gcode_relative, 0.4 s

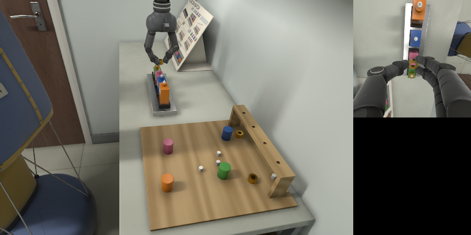R 618 259 151, 0 -1 -100, -95 -30 0, 13, tips 0 -18 176, 15 16 178, -15 18 178. Base. Camera 739 -586 531, -4 78 -62, 99 9 5

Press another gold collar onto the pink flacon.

G91 G1 X-5.1 Y5.5 Z-14.7 A0.1 B0.0 C-1.0 S0.0
